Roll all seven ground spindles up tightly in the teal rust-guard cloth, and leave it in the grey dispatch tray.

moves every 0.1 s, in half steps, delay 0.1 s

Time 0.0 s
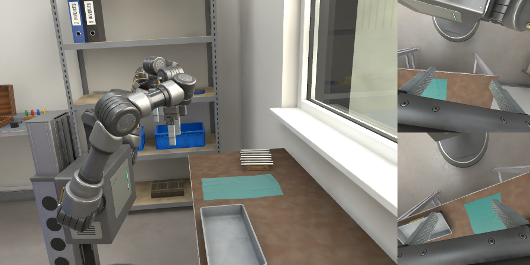C517 R474589523500600500508500600110e439552473 L453583582500600500508500600110e433549641

hold
R500498500 L500498500
R500492500e500492500 L500492500e500492500
R500484500e500484500 L500484500e500484500
R500476500e500474500 L500476500e500474500
R500470500e500468500 L500468500e500468500
R500462500e500460500 L500462500e500460500
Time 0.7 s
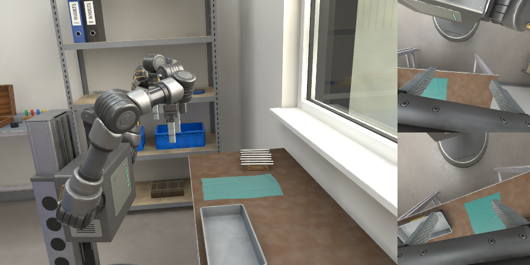C517 R474585523500600500508500600110e439548473 L453580582500600500508500600110e433544641

R500454500e499456498 L498454501e500456500
R500448500e499454498 L498448501e499454503
R499444498e498454497 L500444500e499456503
R500448500e498456497 L500448500e498456501
R500454500e499456498 L500454500e500456500
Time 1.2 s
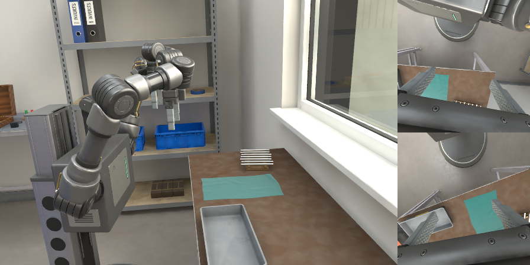C517 R474573523500600500508500600110e438536473 L453567582500600500508500600110e433533641

R500456500e500456500 L500456500e500456500
R498456501e500456500 L500456500e500456500
R498456501e500456500 L500456500e500456500
R500454500e500456500 L499454498e500456500
R500456500e500456500 L500456500e500456500
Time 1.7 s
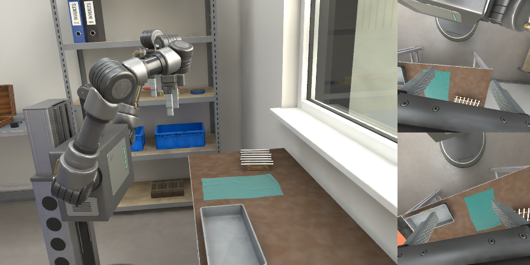C517 R473561523500600500508500600110e438525473 L453556582500600500508500600110e433522641

R500458500e500456500 L500458500e500456500
R500456500e500456500 L500456500e500456500
R500456500e500456500 L500456500e500456500
R500456500e500456500 L500456500e500456500
R500458500e500456500 L500458500e500456500
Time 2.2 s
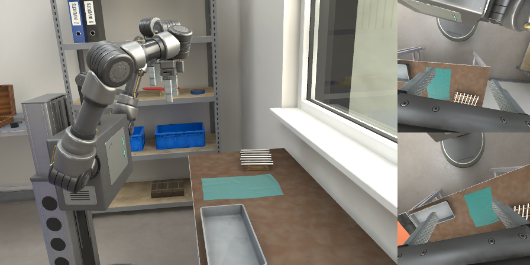C517 R474550523500600500508500600110e438514473 L453544582500600500508500600110e433511641

R500458500e500456500 L500458500e500456500
R500454500e500456500 L500456500e500456500
R500456500e500456500 L497456499e500456500
R499458498e500456500 L497458499e500456500
R499456498e500456500 L500456500e500456500
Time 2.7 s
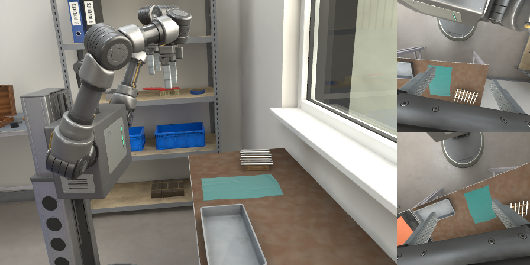C517 R474539523500600500508500600110e438503473 L453533582500600500508500600110e433500641

R500456500e500456500 L502456499e500456500
R500456500e500458500 L500456500e500458500
R500458500e500458500 L500458500e500458500
R500456500e500458500 L500456500e500458500
R498458501e500458500 L500458500e500458500
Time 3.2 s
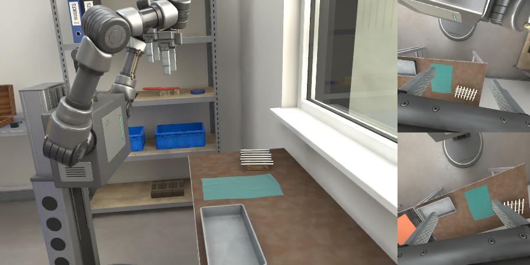C517 R474528523500600500508500600110e438492473 L453522582500600500508500600110e433489641

R498458501e500456500 L500458500e500456500
R500456500e500456500 L500456500e500456500
R500456500e500456500 L500454500e500456500
R500458500e500456500 L498456501e500456500
R500456500e500456500 L498456501e500456500
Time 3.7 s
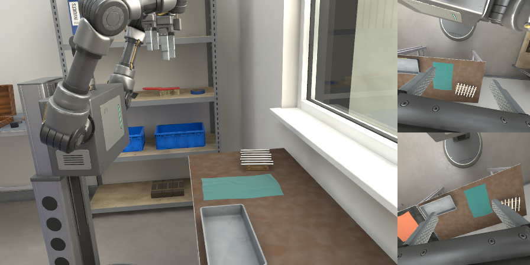C517 R474517523500600500508500600110e438481473 L453511582500600500508500600110e433478641

R500456500e500456500 L500456500e500456500
R500458500e500458500 L500458500e502456499
R500462500e501456502 L500462500e501456497
R500468500e502456503 L500470500e502454496
R500478500e501468502 L500478500e502466496
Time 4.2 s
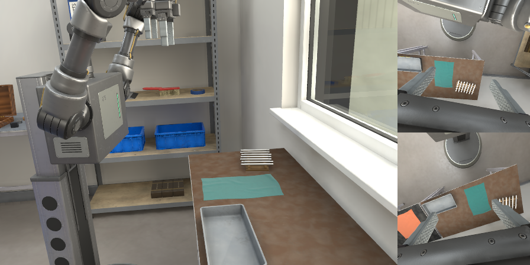C517 R474507523500600500508500600110e438469473 L453501582500600499508501600110e433466641

R500486500e500482500 L500486500e501482497
R500494500
hold
hold
B504500500
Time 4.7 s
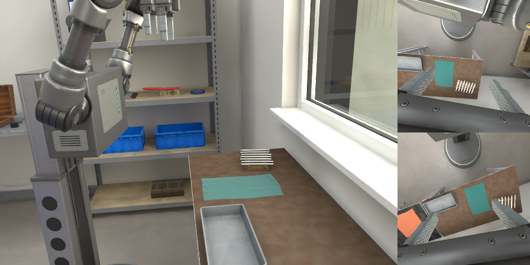C517 R474504523500600500508500600110e439467473 L453499582500600500508500600110e433464641

B516500499
B532500499
B546500498
B552500498
B553500497
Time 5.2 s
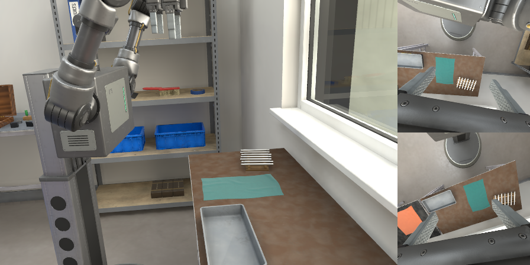C517 R487504522500600500508500600110e455467472 L466498581500600499508500600110e450464639

B548500497
L488496500 B535500498
B519500499
hold
hold
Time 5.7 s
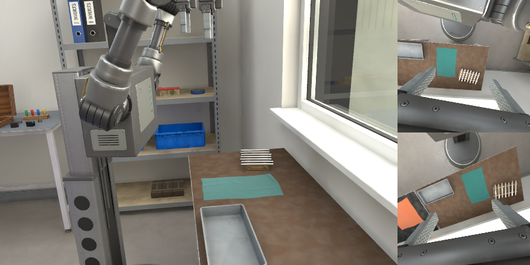C517 R507505520499600500509500600110e470467470 L487499578499600500509500600110e466464637

hold
hold
hold
hold
hold
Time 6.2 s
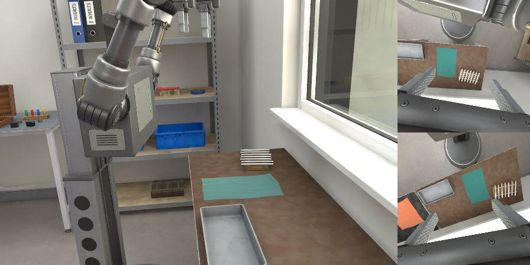C517 R506504520500600500509500600110e470467470 L486499578500600500509500600110e466464638

hold
hold
hold
hold
R501502502501504502500
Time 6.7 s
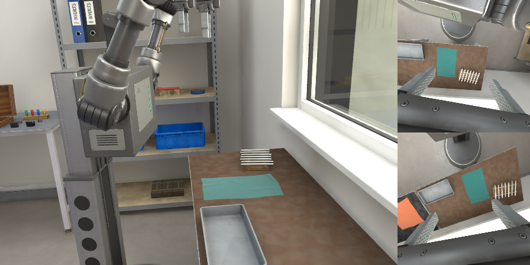C517 R505504520500600500509500600110e470467470 L485498579500600500509500600110e466464638

R493506504502512508500
R487510510504522514500
R485514513505532520500
R484520521505544529500
R481522527505554536500
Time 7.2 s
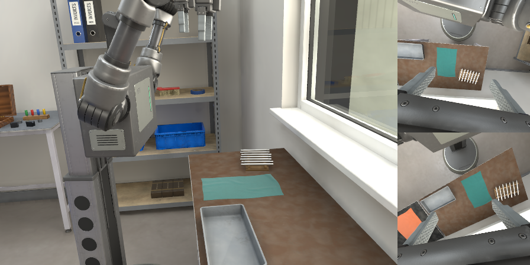C517 R503507522489599504527500596110e472469469 L485498579500600500509500600110e466464638

R483522535502564540500e529520483
R485524541501576546500
R493526548497584550500
R503528554494592554500
R515534558490600559500
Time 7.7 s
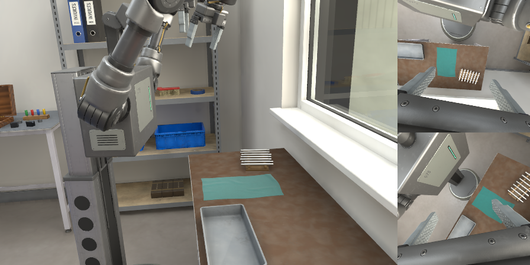C517 R500513532459589521576520562110e480474464 L485498579500600500509500600110e466464638

R531542558482608561500
R545554555476610562500
R561568550471614565500e534538471
R570582538465616564500e533540469
R579600521459618565500e533544469
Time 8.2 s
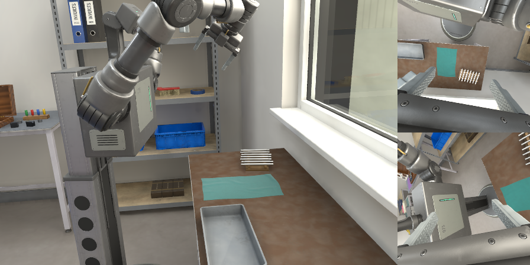C517 R510527546450569552568568474110e489484458 L485498579500600499509501600110e466464638

R583616503456614560500e531544473
R581632483453612555500e529542474
R573642462448610551500e526542473
R563646441448606546500e523542475
R552650422447602540500e521544476
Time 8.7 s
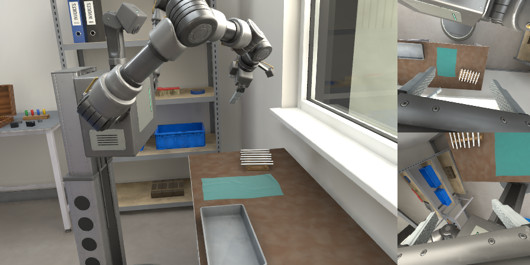C517 R530558543474574562474557422110e497496452 L485498579500600499509501600110e466464638

R538644406447596533500e519542477
R523628396448586526500e518540480
R514616388447578519500e516536484
R503600390450568513500e514534488
R497586391454560508500e512532489
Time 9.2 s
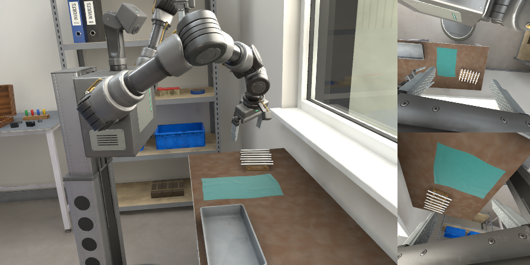C517 R537592518493593536412512454110e501506446 L485498578500600500509500600110e466464638

R494568397459550505500e509526488
R492552410464542502500e509524492
R493538423469534499500e508520493
R493526440476524498500e505514497
R494518457481516499500e505510501
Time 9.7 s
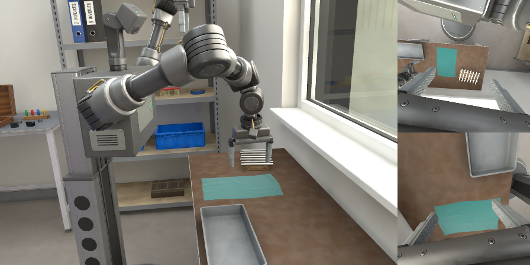C517 R535607495499600507400500491110e503512443 L485498578500600500509500600110e466464638

R495510475488510500500e504510500
R498504489e503504501
hold
hold
hold
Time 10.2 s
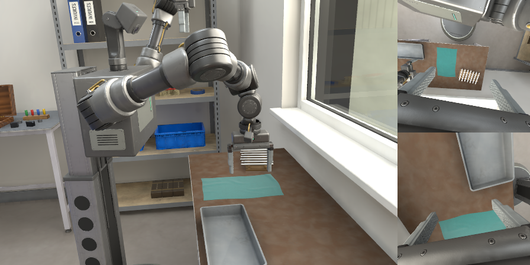C517 R535609490500600500400500497110e504514443 L485498578500600500509500600110e466464637

hold
L499502498499496503500
L497504495499488505500
L497506490500478512500
L495506487500468516500e518508499
L495508480499458522500e526512501
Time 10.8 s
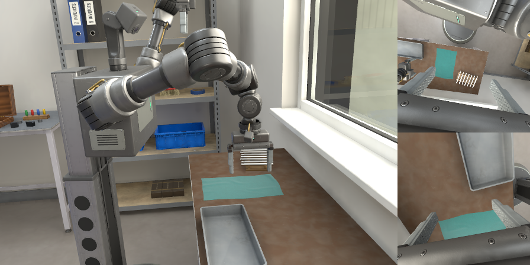C517 R535609490500600500400500497110e504514443 L485499577493600499494501600110e468464637

L495512475499448526500e530512499
L496512470502438531500e531512498
L499512462505426536500e536514498
L503512454510418541500e539518496
L510514446513410543500e542520497
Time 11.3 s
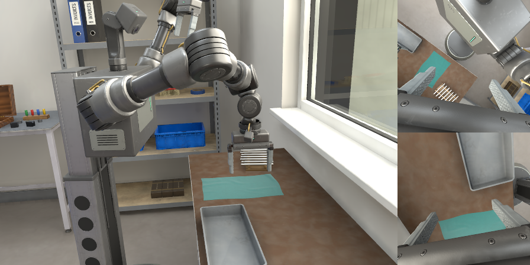C517 R535609490500600500400500497110e504514443 L484502568467594490442488580110e476468636

L518516439516402548500e546524496
L528518433521396552500e549526497
L542520429529392557500
L555526427535386561500
L570536425539382563500
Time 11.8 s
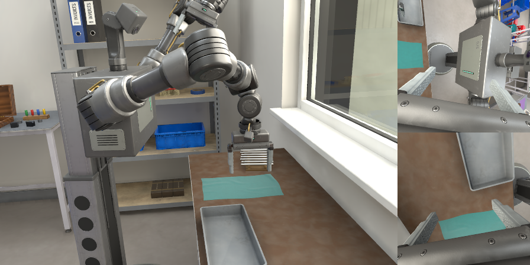C517 R535609490500600500400500497110e504514443 L493508551445577468419441499110e489476635

L584548426543380565500
L594562431547380570500
L607578441551378572500
L614592453554378573500
L620608468554378573500
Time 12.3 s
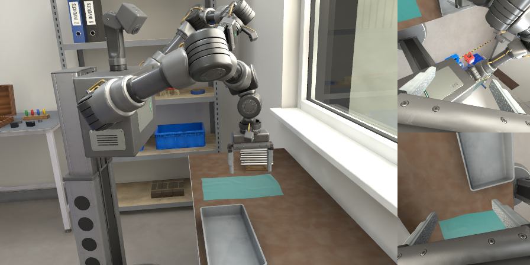C517 R535609490500600500400500497110e504514443 L517525535452564440511436424110e503487634

L616622484554380570500
L612634502554380570500e543552498
L604642520554384566500e541556499
L595652540554384561500e540558498
L580650555553390555500e534554499
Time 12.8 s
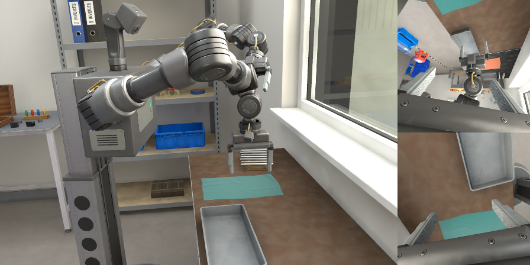C517 R535609490500600500400500497110e504514443 L545559536478573435596503471110e514501633

L568648569551392549500e532552495
L555640579550398543500e529552495
L540628585548406535500e526550497
L527618591547412529500e523548496
L519606593544420521500e519544496
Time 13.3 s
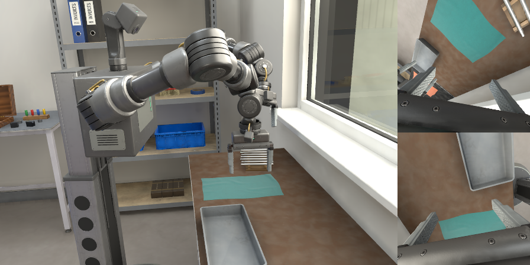C517 R535609490500600500400500497110e504513443 L557593556495592460574530560110e521514632

L511592591541428515500e517542497
L504576583537436511500e514538496
L500562576532446507500e511530496
L498552568528454505500e510528497
L496540558524462502500e508524498
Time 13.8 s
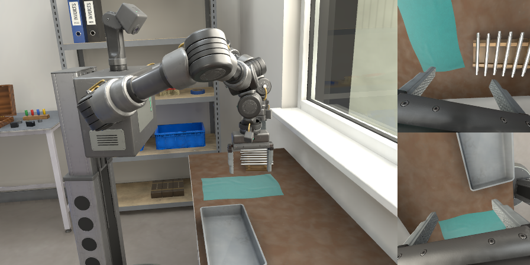C517 R535609490500600500400500497110e504513443 L559612577500599489528511595110e524523632

L495530547520470502500e507520496
L496520533514480501500e503512498
L498510520509488499500e502508496
L498504508
hold
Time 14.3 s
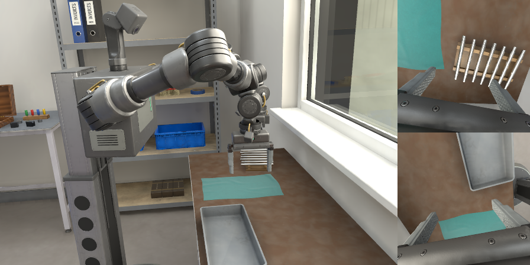C517 R535609490500600500400500497110e504514443 L558617584500600500512500599110e525527632

hold
L500518500501500502460
L500538500501500502460
L500556500500500500460
L500562500
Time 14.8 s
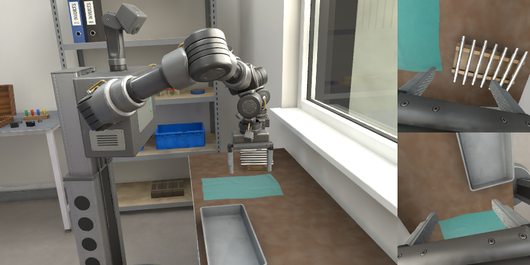C517 R535609490500600500400500497110e504514443 L558624584500600500512500599096e526531631

L500556500500500500460
L500542500500500500469
L500522500
hold
hold
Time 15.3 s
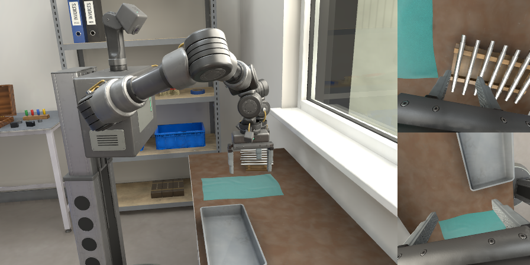C517 R535609490500600500400500497110e504514443 L558633584500600500512500599050e528538630

hold
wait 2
L497508499
L493516500500498500500
L490524499
L493526500500498500500
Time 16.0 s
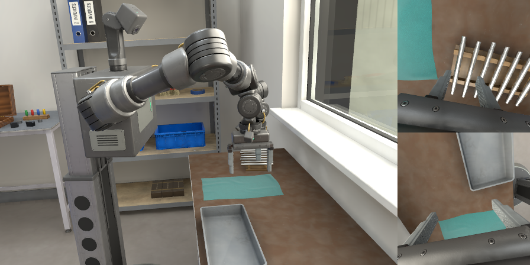C517 R535609490500600500400500497110e504514443 L557636584500600500511500599050e528539631

L496526500
L497522499e502508499
L497518499
L500512500500500500460
L500506500500500500460
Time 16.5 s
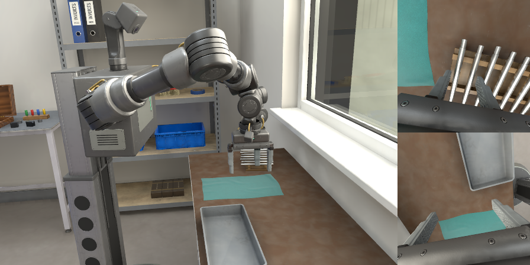C517 R535609490500600500400500497110e504513443 L556641584500600500510500599050e528542630

L500502500500500500460
L500500500500500500460
L500502500500500500465
hold
hold
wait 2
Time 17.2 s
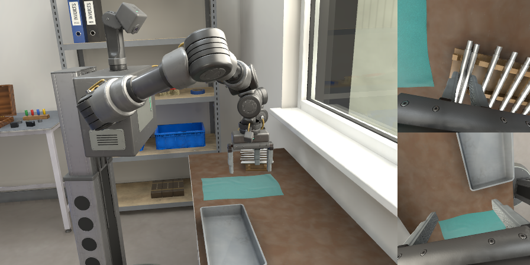C517 R535609490500600500400500497110e504514443 L556641584500600500511500599023e528543630

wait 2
L500490500
L498480497500502500500
L491470489500510500500
L483466478500522500500
L469470462500536500500
L461480449500548500500
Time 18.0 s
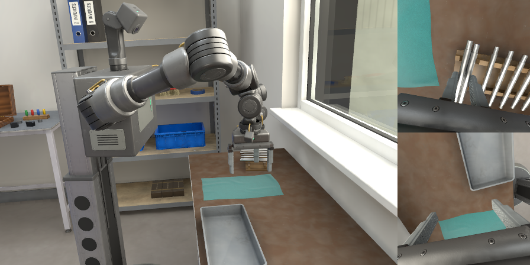C517 R535609490500600500400500497110e504513443 L554635581500600500521500598023e528538628

L454490441500556500500e504480456
L452496438500558500500
L450498437500560500500
L450502437500560500500
L452504438500560500500
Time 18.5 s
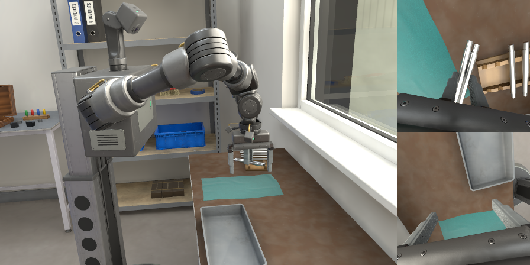C517 R535609490500600500400500497110e504513443 L542634566500600500565500576023e529535616

L453506439500558500500e501496442
L452508438501558502500e499492438
L451512439500558500500e497498435
L453518439500558500500e496508433
L455524443500556500500e495514436
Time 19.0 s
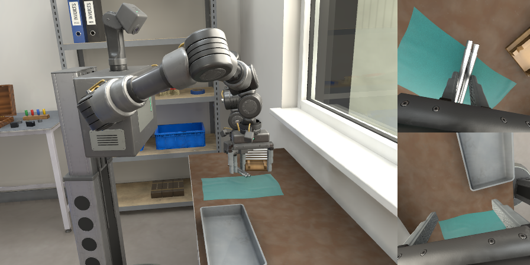C517 R535609490500600500400500497110e504514443 L530637550500600501594499533023e529535600

L463522452498546501500e494512446
L473516465498532501500
L485508481500518500500
L493502492
hold
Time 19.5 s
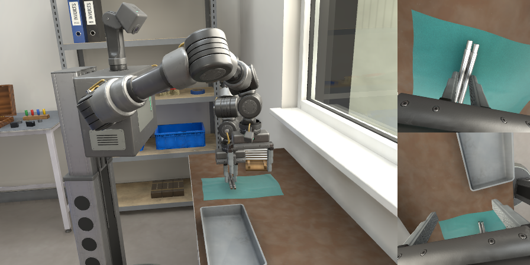C517 R535609490500600500400500497110e504513443 L523641541500600501600500503023e528537591

hold
hold
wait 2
L499504498
L498512497500498500500
L496518498
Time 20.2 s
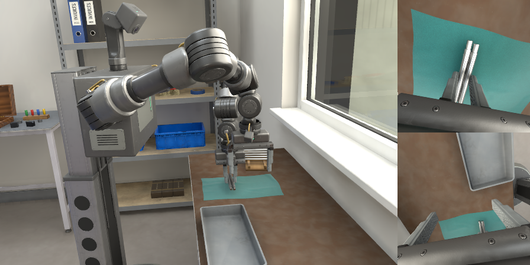C517 R535609490500600500400500497110e504513443 L523642540500600501600500504023e528538590

L496520498
L499516498
L499512498500500500510
L500506500500498500506
hold
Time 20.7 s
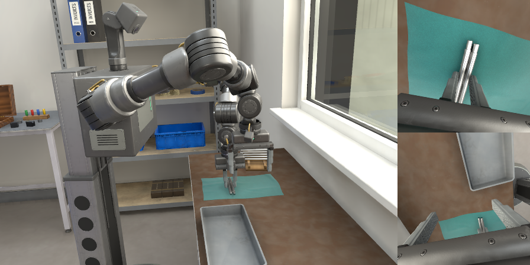C517 R535609490500600500400500497110e504513443 L523646540500600501600500504024e528542589

hold
hold
hold
L500498500
L501488502
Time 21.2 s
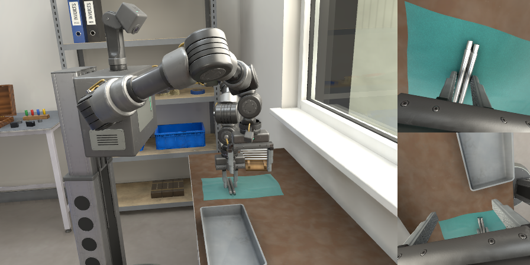C517 R535609490500600500400500497110e504514443 L523646540500600501600500505029e528542590

L501478506500498500505
L507466517500490500500
L518460531500478500520
L533458553500462500500
L542466573500452500500e505474576
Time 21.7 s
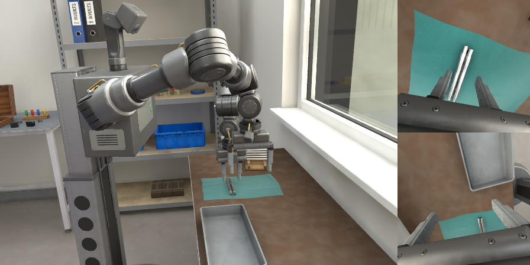C517 R535609490500600500400500497110e504514443 L526638546500600501598500519049e529536597

L548474583500444500500e503482586
L550482587500440500500e501490590
L550488587500440500500e497494587
L551492588500440500500
L550496587500440500500
